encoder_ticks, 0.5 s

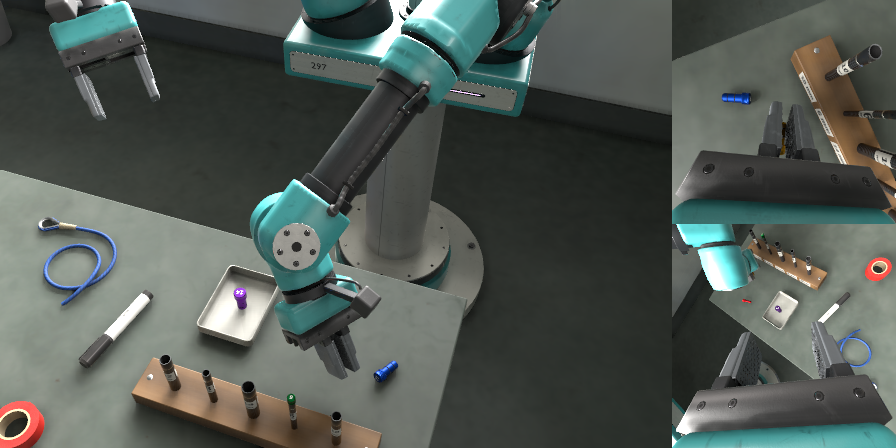R joints 1 24 100 33 30 110, 648 -248 301, 50 53 -69, 64 -76 -11, 58. L joints -14 69 62 108 -58 109, 785 70 58, 42 50 -76, 79 -61 4, 9. Camera 1173 179 788, -63 -19 -75, -29 96 0
2061,2317,3186,2424,2385,3303,58,1884,2835,2749,3280,1383,3289,9

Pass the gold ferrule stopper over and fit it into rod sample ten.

2092,2411,3131,2744,2489,2818,30,1898,2755,2817,3387,1452,3336,0
